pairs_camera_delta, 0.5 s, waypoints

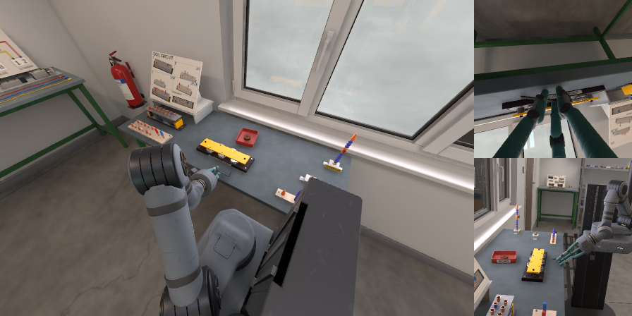R -105 67 801, 20 -21 96, -92 29 26, 21. Base. Head -59 49. Camera 669, 0 -66 -75

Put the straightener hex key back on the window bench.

position x=+2 y=-2 z=+1 rotation rx=-13.8 ry=-5.9 rz=+5.4 grip=+3 | base forward=+0 left=+0 turn_left=+0.0
